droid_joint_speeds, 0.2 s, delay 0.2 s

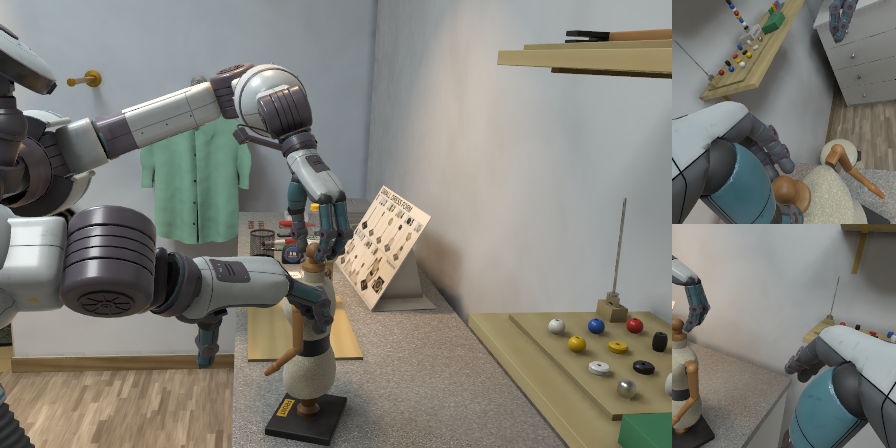R joints -18 97 42 98 139 -45 -22, 679 -447 323, 9 52 -85, 88 35 31, 119, tips 21 -14 152, 30 130 154, 6 130 155. L joints 135 26 -100 99 90 -56 37, 712 -110 339, -1 0 -100, -75 66 1, 37, tips 22 -29 153, 34 -86 154, 9 -86 154. Torso joints 493. Base. Camera 804 -1164 660, -5 97 -25, 100 7 5

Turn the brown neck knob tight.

[0.01, 0.00, 0.01, -0.01, 0.00, -0.01, 0.00, 0.00, 0.000, 0.000, 0.000, 0.000, 0.000, 0.000, 0.000, 0.000, 0.000, 0.20, -0.42, -0.16, -0.11, -0.12, -0.94, 1.80, 0.69, 0.000, 0.000, 0.000, 0.000, 0.006, 0.003, 0.000, 0.000, 0.000, -0.004, 0.000, 0.000, 0.00]
